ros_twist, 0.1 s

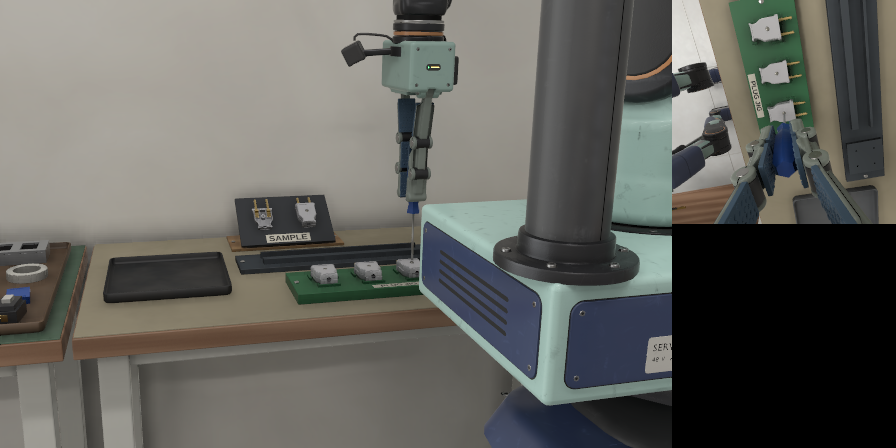R 419 54 989, 1 1 -100, 100 7 1, 16. Base. Camera -486 393 1179, 94 -24 -25, -25 -97 1

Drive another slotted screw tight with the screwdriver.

twist: {linear: {x: 0.010, y: -0.007, z: -0.002}, angular: {x: 0.00, y: 0.00, z: 0.00}}
gripper: {position: 0.000}
cmd_vel: {linear: {x: 0.000, y: 0.000}, angular: {z: 0.00}}
